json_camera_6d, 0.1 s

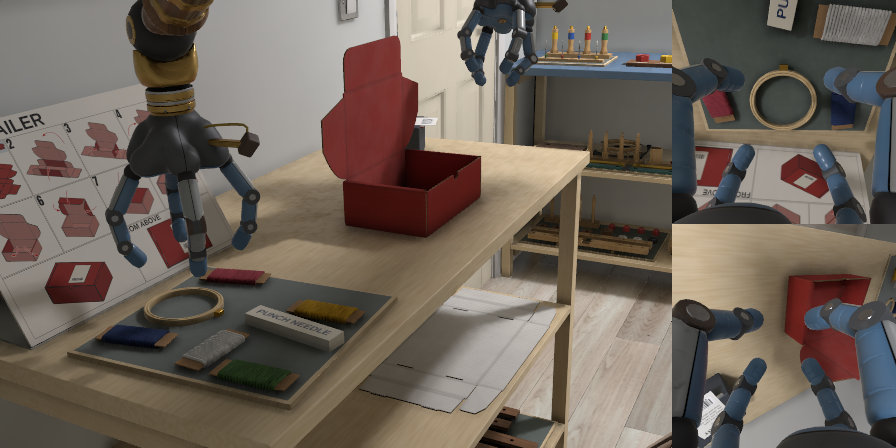R 310 -302 1633, -21 95 -21, -91 -27 -32, 66, tips 0 -43 179, 43 -1 179, 0 43 179, -43 0 179. L -193 29 1090, 6 94 34, 32 30 -90, 112, tips 0 67 179, 66 0 178, 0 -65 178, -65 0 178. Base. Camera 485, -5 -94 -33
{"right": {"position": [0.310, -0.302, 1.633], "rotation": [0.359, -0.120, -0.926, -0.908, -0.273, -0.317], "gripper": 0.066, "thumb": [0.000, -0.043, 0.179], "index": [0.043, -0.001, 0.179], "middle": [0.000, 0.043, 0.179], "ring": [-0.043, 0.000, 0.179]}, "left": {"position": [-0.193, 0.029, 1.090], "rotation": [0.945, -0.160, 0.286, 0.323, 0.300, -0.897], "gripper": 0.112, "thumb": [0.000, 0.067, 0.179], "index": [0.066, 0.000, 0.178], "middle": [0.000, -0.065, 0.178], "ring": [-0.065, 0.000, 0.178]}, "base": [0.000, 0.000, 0.000]}

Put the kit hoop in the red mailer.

{"right": {"position": [0.310, -0.302, 1.633], "rotation": [0.359, -0.120, -0.926, -0.908, -0.274, -0.317], "gripper": 0.066, "thumb": [0.000, -0.042, 0.179], "index": [0.043, -0.001, 0.179], "middle": [0.000, 0.043, 0.179], "ring": [-0.043, 0.000, 0.179]}, "left": {"position": [-0.209, 0.055, 1.109], "rotation": [0.945, -0.149, 0.290, 0.323, 0.305, -0.896], "gripper": 0.120, "thumb": [0.000, 0.070, 0.179], "index": [0.069, 0.000, 0.178], "middle": [0.000, -0.069, 0.178], "ring": [-0.069, 0.000, 0.178]}, "base": [0.000, 0.000, 0.000]}
